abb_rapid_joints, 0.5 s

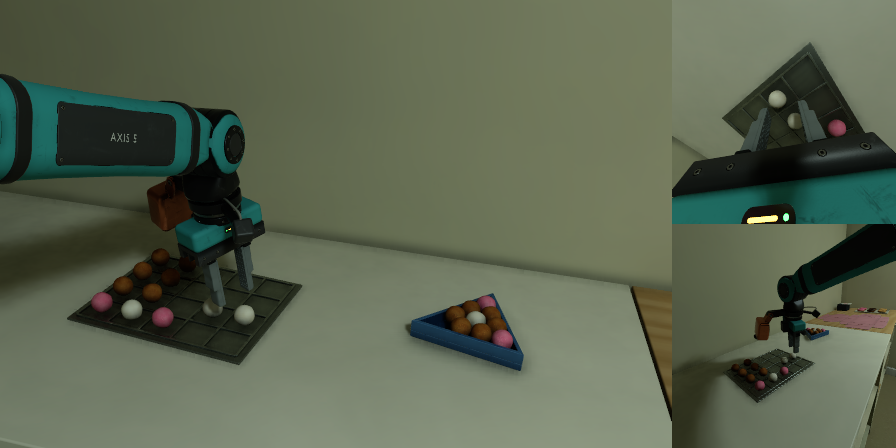R joints -11 11 97 -5 65 -66, 772 121 70, 13 -6 -99, -97 18 -14, 39. Camera 166 -444 558, 76 50 -42, 56 -83 5
MoveAbsJ [-11.2,10.6,96.9,-5.4,65.4,-66.0], vmax, fine, tool0;
g_MoveTo 39.1;

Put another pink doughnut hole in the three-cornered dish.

MoveAbsJ [-17.3,9.7,99.0,0.1,70.9,-67.2], vmax, fine, tool0;
